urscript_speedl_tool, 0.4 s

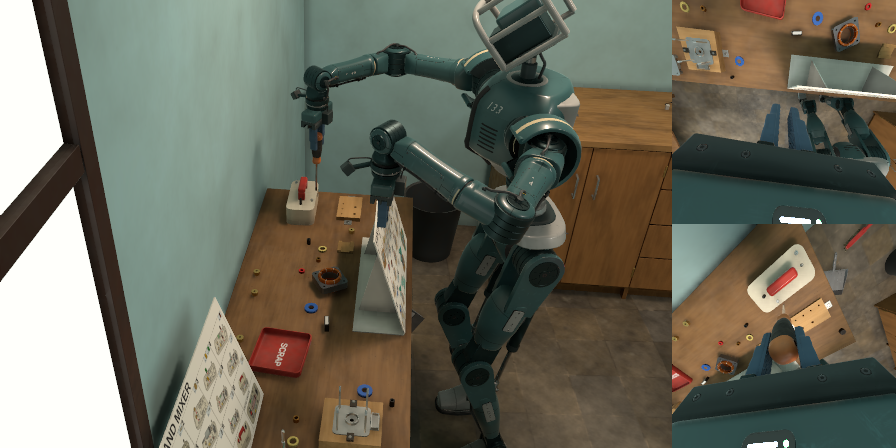R -38 1014 1909, 0 100 1, 46 -1 89, 30. L 122 903 1341, 0 100 0, 22 0 98, 13. Base. Camera 1275, 1 56 83, 100 -2 0

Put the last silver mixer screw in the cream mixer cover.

speedl(in_tool([0.015, -0.025, 0.004, 0.01, -0.01, -0.98]), a=5) # right
rq_move(255) # right
speedl(in_tool([0.000, 0.000, 0.000, 0.00, 0.00, 0.00]), a=5) # left
rq_move(225) # left
set_base([0.000, 0.000, 0.000])
